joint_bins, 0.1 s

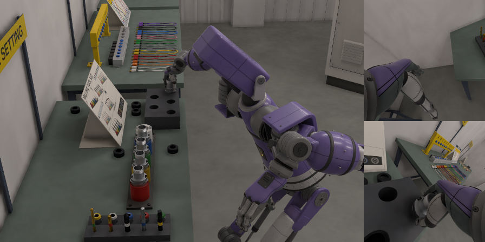R joints 119 123 -106 63 78 -42 33, 69 -832 96, 0 0 -100, 12 -99 0, 54, tips 15 12 124, 24 82 125, 6 82 125, -10 41 57. L joints 103 117 -47 128 98 -73 27, 335 427 323, 0 0 -100, -99 -17 0, 96, tips 15 12 123, 21 -106 124, 4 -106 125, -13 -107 122. Torso joints 385. Base. Camera 923 1281 1217, -34 -79 -50, -91 40 -1

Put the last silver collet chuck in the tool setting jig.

125 129 139 129 128 120 125 105 128 128 128 128 128 128 128 128 128 128 128 128 128 128 129 128 128 128 129 255 128 128 128 128 128 128 128 128 128 128 128 128 128 128 128 128
